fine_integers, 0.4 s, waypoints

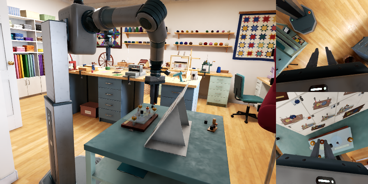R 312 -501 129, 0 0 -100, -100 3 0, 18. L 440 279 339, 0 0 -100, 21 98 0, 31. Base. Camera -433 -1224 442, 63 74 -24, 77 -64 4
31166,-50089,12869,21923,-22481,-36,1755,43983,27878,33907,-3291,-31229,-51,3058,0,0,0

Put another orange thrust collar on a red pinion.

29908,-48084,9651,21560,-22882,56,0,43951,27877,33915,-3292,-31233,-49,3058,-1,1,2
